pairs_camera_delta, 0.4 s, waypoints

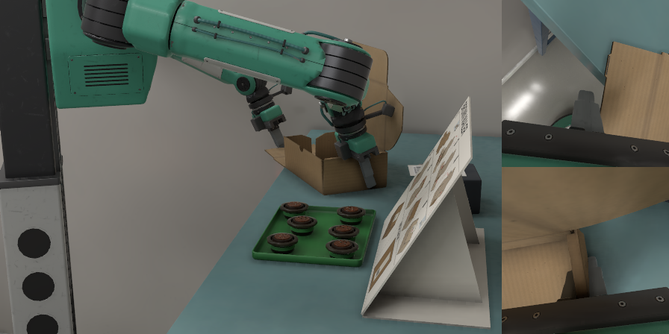R 264 31 1884, 33 87 38, 33 27 -90, 9. L 89 -45 2254, 43 89 12, 31 -2 -95, 0. Base. Camera 1475, -2 -96 -29

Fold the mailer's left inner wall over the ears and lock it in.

R: position x=+1 y=+14 z=+2 rotation rx=+0.2 ry=+0.1 rz=-1.0 grip=-5 | L: position x=+5 y=+0 z=-11 rotation rx=-4.2 ry=+0.6 rz=-1.7 | base forward=+0 left=+0 turn_left=+0.0
